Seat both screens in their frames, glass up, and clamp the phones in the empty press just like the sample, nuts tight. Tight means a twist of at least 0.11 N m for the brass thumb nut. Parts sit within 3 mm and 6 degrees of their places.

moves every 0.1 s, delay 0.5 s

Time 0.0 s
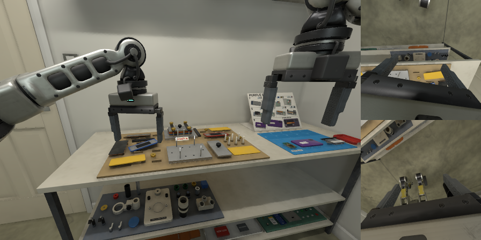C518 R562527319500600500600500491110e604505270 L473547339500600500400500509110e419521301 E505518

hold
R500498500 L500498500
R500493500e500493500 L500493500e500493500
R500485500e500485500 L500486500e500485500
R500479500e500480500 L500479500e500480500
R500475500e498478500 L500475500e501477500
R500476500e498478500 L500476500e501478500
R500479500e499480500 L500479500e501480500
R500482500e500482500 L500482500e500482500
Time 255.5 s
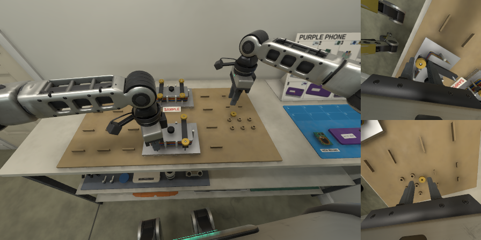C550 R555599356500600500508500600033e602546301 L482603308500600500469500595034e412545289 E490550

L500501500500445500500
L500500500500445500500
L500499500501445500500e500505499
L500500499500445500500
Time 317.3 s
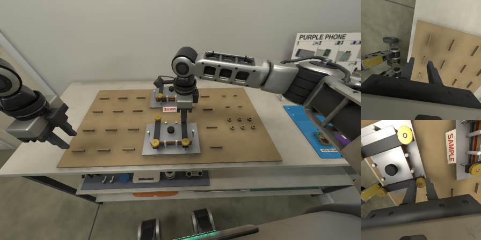C550 R506603337500600500512500599023e574549314 L419592304500600501497499600034e376532246 E490550

R500501500500555500500
R500501500500556500500
R500501500500556500500e500506498
R500501500500555500500
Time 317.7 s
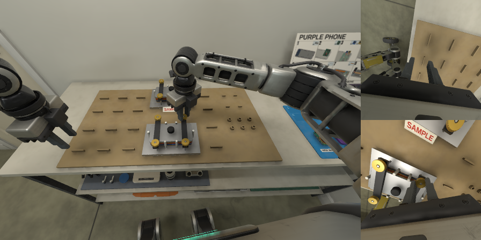C550 R506603337500600500582500557023e574551313 L419592304500600501497499600034e376532246 E490550

R500501500500555500500
R500501500500555500500
R500501500500555500500e499507498
R500501500500552500500
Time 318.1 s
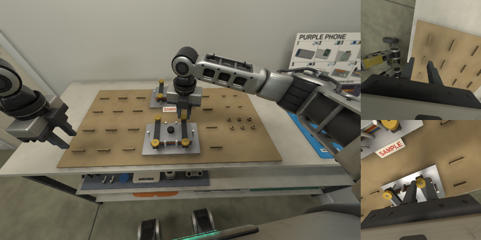C550 R506603337500600500597500476023e573555312 L419592304500600501497499600034e376532246 E490550

R500501500500532500500
R500501500500511500500
hold
hold
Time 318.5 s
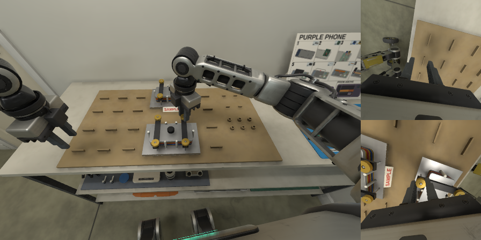C550 R506603337500600500547500412023e573558311 L419592304500600501497499600034e376532246 E490550

R500501500500500500515
R500501500500500500510
hold
hold
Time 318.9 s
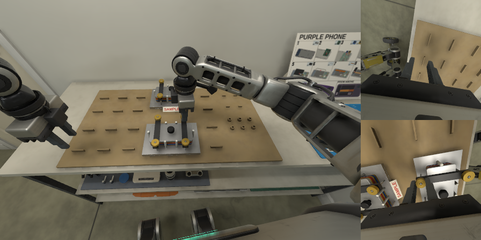C550 R506603337500600500509500400023e572560311 L419592304500600501497499600034e376532246 E490550

R500500500500498500506
R500498500500492500500
R500496500500484500500
R500493500500471500500
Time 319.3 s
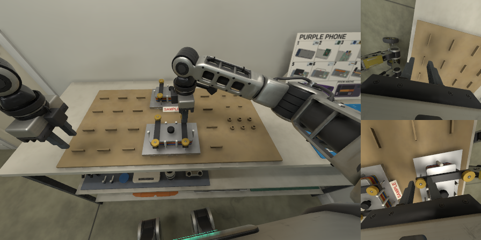C550 R506603337500600500509500400033e572560311 L419592304500600501497499600034e376532246 E490550

R500490500500458500500
R499489500500451500500e501486504
R497490500500448500500e499484505
R494493500500446500500
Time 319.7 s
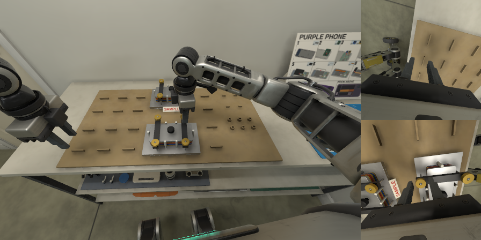C550 R506603337500600500518500402039e572560311 L419592304500600501497499600034e376532246 E490550

R491496500500446500500
R488498499500446500500
R487499499500446500500
R487500500500446500500
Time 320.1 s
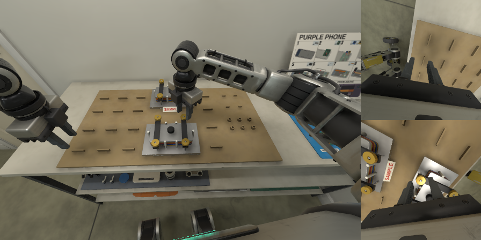C550 R505599337500600500573500432039e573556312 L419592304500600501497499600034e376532246 E490550

R487500500500446500500
R486500499500446500500e489493503
R486500500500447500500e489491503
R487500500500447500500e487492503
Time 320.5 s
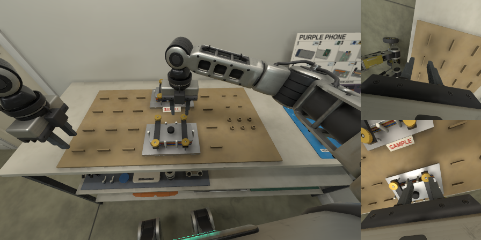C550 R501597337500600500600500508039e570552314 L419592304500600501497499600034e376532246 E490550

R487500499500446500500
R486500499500446500500
R486500500500446500500
R487500500500446500500
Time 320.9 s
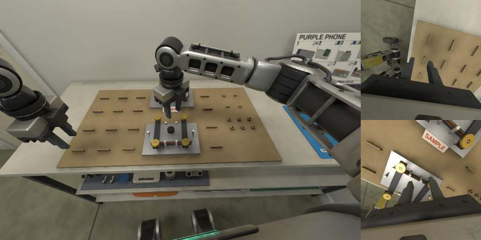C550 R495597336500600500562500579039e565549315 L419592304500600501497499600034e376532246 E490550

R487500499500446501500
R487500499500446501500e489493501
R488501499500446500500
R490502500501447500500
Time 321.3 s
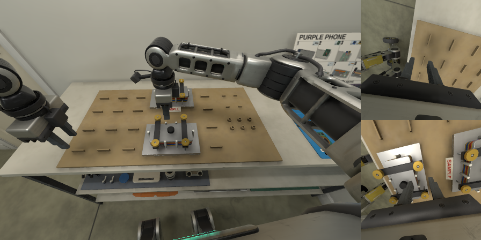C550 R489597336500600500484500599039e559546316 L419592304500600501497499600034e376532246 E490550

R493505500500447500500
R497507500500446500500
R499508500500446500500
R500509500500449500500e500499500
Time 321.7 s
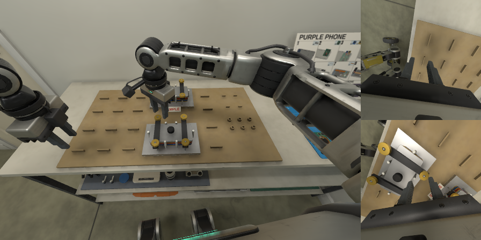C550 R483597336500600500417500555039e554544317 L419592304499600501497499600034e376532246 E490550

R500510500500453501500e502500500
R500508500500465501500e501501500
R500505500500478500500
R500502500500490500500
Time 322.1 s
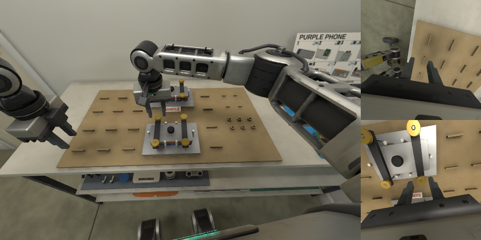C550 R481600336500600500403500476039e550544316 L419592304500600501497499600034e376532246 E490550

R500501500500497500479
hold
hold
hold
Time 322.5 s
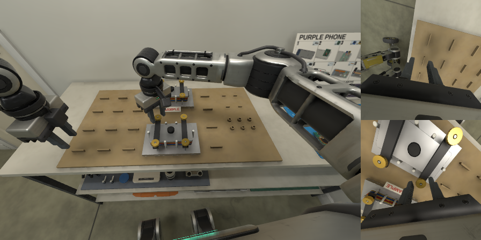C550 R481604336500600500434500425039e550544316 L419592304500600501497499600034e376532246 E490550

hold
R500500500500501500492
hold
R500500500500500500500
